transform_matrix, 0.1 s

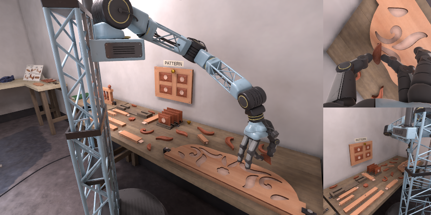R 678 -291 102, 28 -18 -94, -95 5 -29, 22, tips 0 -25 176, 30 105 171, 0 20 178, -30 106 171. Camera 85 -830 584, 20 92 -35, 98 -22 -2
matrix: -0.100 -0.954 0.281 0.678 -0.982 0.049 -0.184 -0.291 0.162 -0.295 -0.942 0.102; gripper: 0.022; thumb: 0.000 -0.025 0.176; index: 0.030 0.105 0.171; middle: 0.000 0.020 0.178; ring: -0.030 0.106 0.171

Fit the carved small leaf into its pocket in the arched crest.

matrix: 0.164 -0.943 0.291 0.668 -0.953 -0.227 -0.200 -0.317 0.255 -0.245 -0.936 0.102; gripper: 0.007; thumb: 0.000 -0.021 0.175; middle: 0.000 0.014 0.176
